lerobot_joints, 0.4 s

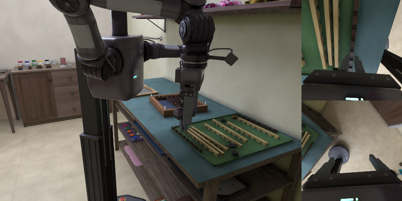R joints -12 137 20 105 -76 44 125, 433 -360 389, 0 0 -100, 0 -100 0, 110. L joints 88 44 -115 122 -68 -15 118, 341 159 64, 0 0 -100, -74 -68 0, 18. Torso joints 827. Base. Camera 495 -901 608, -29 90 -34, 95 31 0
{"right_j1.pos": -12.2, "right_j2.pos": 137.1, "right_j3.pos": 19.7, "right_j4.pos": 105.4, "right_j5.pos": -76.4, "right_j6.pos": 44.2, "right_j7.pos": 124.7, "right_grip.pos": 100, "left_j1.pos": 87.7, "left_j2.pos": 44.3, "left_j3.pos": -114.7, "left_j4.pos": 122.2, "left_j5.pos": -68.3, "left_j6.pos": -15.4, "left_j7.pos": 118.0, "left_grip.pos": 17, "t1.pos": 826.8, "forward.pos": 0.0, "left.pos": 0.0, "turn_left.pos": 0.0}

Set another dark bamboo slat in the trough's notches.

{"right_j1.pos": -12.2, "right_j2.pos": 137.1, "right_j3.pos": 19.7, "right_j4.pos": 105.4, "right_j5.pos": -76.5, "right_j6.pos": 44.2, "right_j7.pos": 124.7, "right_grip.pos": 100, "left_j1.pos": 83.8, "left_j2.pos": 43.1, "left_j3.pos": -116.2, "left_j4.pos": 118.7, "left_j5.pos": -64.9, "left_j6.pos": -18.4, "left_j7.pos": 115.1, "left_grip.pos": 17, "t1.pos": 826.8, "forward.pos": 0.0, "left.pos": 0.0, "turn_left.pos": 0.0}
